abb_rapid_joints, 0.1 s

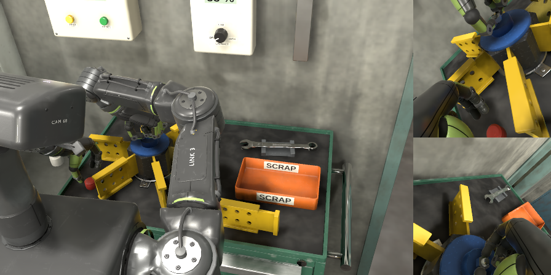R joints 101 -4 -97 69 76 -113 133, 525 5 1065, 1 0 -100, 41 -91 0, 6, tips 18 32 107, 18 63 108, 7 44 74, -10 40 65, -21 39 59. L joints 96 54 -98 131 55 -70 70, 434 148 1016, 1 0 -100, -97 24 -1, 42, tips 15 -18 124, 24 -76 125, 6 -75 125, -10 -40 66, -22 -39 59. Torso joints 459. Base. Camera -324 -349 1762, 77 18 -62, 18 -98 -6
T_ROB_R: MoveAbsJ [100.9,-3.6,-97.4,68.9,76.0,-112.6,132.8], vmax, fine, tool0;
T_ROB_R: g_MoveTo 6.1;
T_ROB_R: Set_thumb [17.7,32.2,106.5];
T_ROB_R: Set_index [17.8,62.8,107.9];
T_ROB_R: Set_middle [6.7,43.9,73.7];
T_ROB_R: Set_ring [-9.6,40.1,65.5];
T_ROB_R: Set_little [-21.4,39.3,59.1];
T_ROB_L: MoveAbsJ [96.1,54.1,-98.1,130.6,55.4,-69.9,70.2], vmax, fine, tool0;
T_ROB_L: g_MoveTo 42.3;
T_ROB_L: Set_thumb [15.1,-18.2,124.1];
T_ROB_L: Set_index [23.7,-75.7,124.8];
T_ROB_L: Set_middle [5.9,-75.4,125.0];
T_ROB_L: Set_ring [-9.8,-39.9,66.0];
T_ROB_L: Set_little [-21.7,-39.4,59.2];
Set_torso [458.9];
Set_base [0.0,0.0,0.0];

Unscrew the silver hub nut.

T_ROB_R: MoveAbsJ [105.0,2.3,-101.1,80.9,74.6,-101.6,121.1], vmax, fine, tool0;
T_ROB_R: g_MoveTo 0.0;
T_ROB_R: Set_thumb [18.7,43.2,100.5];
T_ROB_R: Set_index [20.8,48.8,100.9];
T_ROB_R: Set_middle [6.7,43.9,70.7];
T_ROB_R: Set_ring [-9.6,40.1,62.5];
T_ROB_R: Set_little [-21.4,39.3,57.1];
T_ROB_L: MoveAbsJ [96.2,54.2,-98.0,130.6,55.6,-69.9,70.1], vmax, fine, tool0;
T_ROB_L: g_MoveTo 42.2;
T_ROB_L: Set_thumb [15.2,-18.5,124.0];
T_ROB_L: Set_index [23.7,-75.5,124.7];
T_ROB_L: Set_ring [-9.9,-39.8,66.0];
T_ROB_L: Set_little [-21.7,-39.6,59.1];
Set_base [0.0,0.1,0.0];
